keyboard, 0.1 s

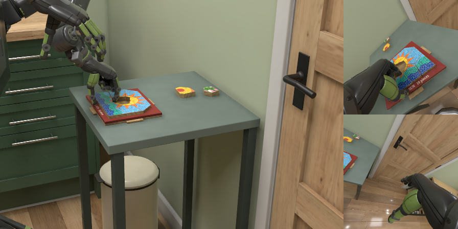R -205 335 1040, 0 100 0, 99 0 10, 96, tips 15 -12 123, 21 106 124, 4 106 125, -13 107 122, -28 104 102. L -193 607 1438, 0 100 1, -95 1 -31, 29, tips 14 -16 125, 14 -76 125, 7 -44 67, -10 -42 60, -22 -41 54. Base. Camera 635, 1 41 91, 100 -2 0

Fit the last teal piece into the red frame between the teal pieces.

L> d5 r8 w3 z22 thumb 0 2 0 index 0 -3 0 middle 0 0 2
